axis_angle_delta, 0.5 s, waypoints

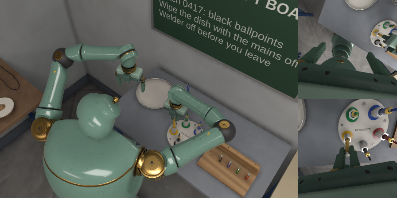R 441 -221 996, -1 0 -100, -20 -98 0, 13. L 412 -1 1201, 0 0 -100, 0 -100 0, 110. Base. Camera -318 -401 2166, 56 24 -79, 36 -93 -3

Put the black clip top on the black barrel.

right position: -0.1 0.0 0.0; rotation: 0.78 -0.26 -0.57 0.1; gripper: 2.4
left position: 0.0 0.0 0.0
base: 0.0 0.0 0.0
